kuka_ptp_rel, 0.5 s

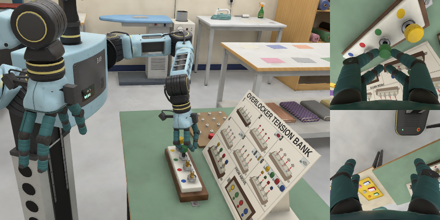R joints 47 128 -18 123 -49 102 106, 260 -398 348, 0 0 -100, 0 100 0, 112, tips 19 -66 131, 19 66 131, -19 66 131, -19 -66 131. L joints 96 33 -104 117 -105 74 165, 437 59 102, 25 -5 -97, 20 98 0, 19, tips 19 17 131, 19 -18 131, -19 -10 128, -19 10 129. Torso joints 729. Base. Camera 578 -807 660, -23 87 -44, 96 28 5

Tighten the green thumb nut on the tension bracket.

R: PTP_REL {A1 0.22, A2 0.07, A3 -0.14, A4 0.11, A5 0.03, A6 0.01, A7 -0.02}
L: PTP_REL {A1 -2.03, A2 3.21, A3 2.01, A4 -5.22, A5 16.64, A6 -5.83, A7 -76.31}
L: GRIP(3.6)
L: SET_thumb({thumb_x 0.0, thumb_y -2.1, thumb_z -0.4})
L: SET_index({index_x 0.0, index_y 4.3, index_z -1.4})
L: SET_middle({middle_x 0.0, middle_y 2.3, middle_z -0.3})
L: SET_ring({ring_x 0.0, ring_y -3.4, ring_z -0.7})
